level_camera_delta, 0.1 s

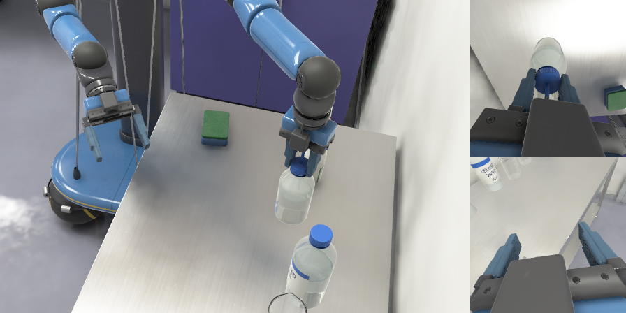R -171 954 914, 39 42 -82, -90 0 -43, 94. L 199 899 843, 1 100 -1, -86 1 52, 38. Camera 1075, 5 72 69, 100 -7 0

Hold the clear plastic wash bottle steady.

R502500500500499500500 L450499492501500501463
